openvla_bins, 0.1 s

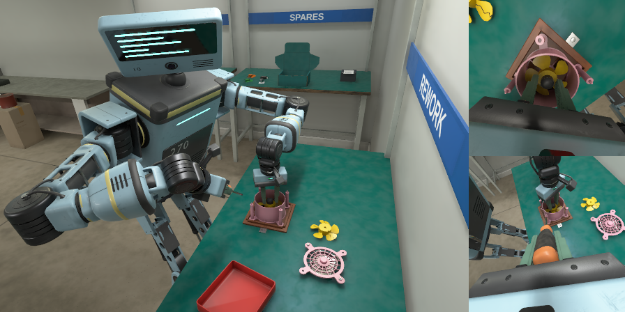R -34 93 855, 42 26 87, 86 20 -47, 30. L 129 156 1102, 7 87 49, -100 9 -2, 34. Base. Camera 751, -6 -87 -49

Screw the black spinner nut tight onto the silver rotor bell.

128 128 128 128 128 128 0 127 128 128 125 89 107 78 128 128 128
